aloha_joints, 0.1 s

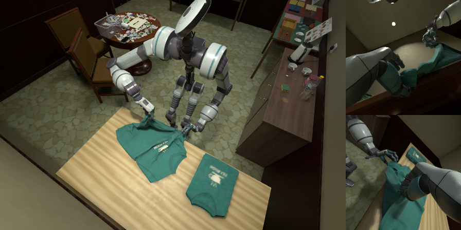R joints 52 53 -44 134 76 -73 -27, 456 -94 987, 11 -1 -99, 1 100 -1, 0, tips 15 58 150, 30 71 156, 5 76 157. L joints -19 13 -5 100 1 65 7, 373 185 808, 96 -26 -1, 0 1 -100, 73, tips 21 -12 153, 30 -104 155, 6 -105 155. Torso joints 517. Base. Camera 985 370 2012, -51 -24 -83, -49 87 5
[-0.331, 0.222, -0.092, 1.745, 0.023, 1.130, 0.117, 0.61, 0.021, -0.012, 0.153, 0.030, -0.104, 0.155, 0.006, -0.105, 0.155, 0.913, 0.920, -0.776, 2.344, 1.319, -1.266, -0.466, 0.00, 0.015, 0.058, 0.150, 0.030, 0.071, 0.156, 0.005, 0.076, 0.157, 0.517, 0.000, 0.000, 0.000]

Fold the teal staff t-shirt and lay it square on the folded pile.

[-0.332, 0.223, -0.090, 1.747, 0.024, 1.128, 0.118, 0.59, 0.021, -0.013, 0.153, 0.030, -0.102, 0.155, 0.006, -0.105, 0.155, 0.913, 0.920, -0.776, 2.345, 1.319, -1.266, -0.466, 0.00, 0.026, 0.085, 0.135, 0.029, 0.041, 0.142, 0.007, 0.055, 0.147, 0.517, 0.000, 0.000, 0.000]
